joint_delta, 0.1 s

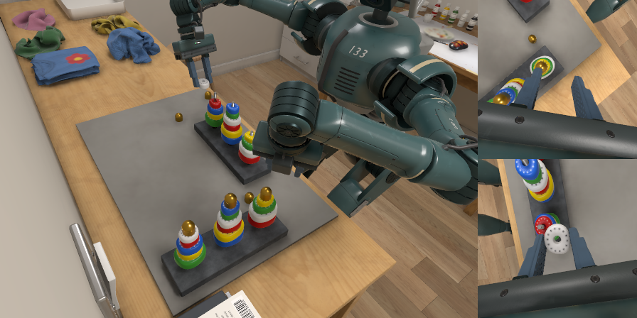R joints 103 45 -92 92 -60 84 -56, 469 -142 198, -11 40 -91, 97 25 -1, 33. L joints 106 56 -86 81 -58 112 -94, 441 298 256, -26 -31 -91, -77 64 0, 43. Torso joints 318. Base. Camera 716 672 700, -31 -65 -69, -93 37 6

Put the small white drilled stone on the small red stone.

R500506501529497489521467 B500500500
